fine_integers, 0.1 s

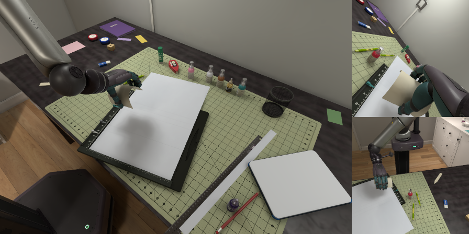R 497 -204 123, 29 -11 -95, 93 28 25, 76, tips 15 -5 125, 21 83 125, 4 88 125, -13 81 121, -28 83 109. Camera 219 -648 575, 50 40 -76, 62 -78 0
49699,-20373,12305,17199,22511,1283,7572,1521,-481,12465,2051,8335,12538,420,8847,12513,-1277,8130,12140,-2753,8294,10884

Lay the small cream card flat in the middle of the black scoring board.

48859,-26304,9320,17973,23936,695,7490,1524,-360,12478,2054,8206,12538,416,8868,12510,-1279,8151,12135,-2767,8359,10881
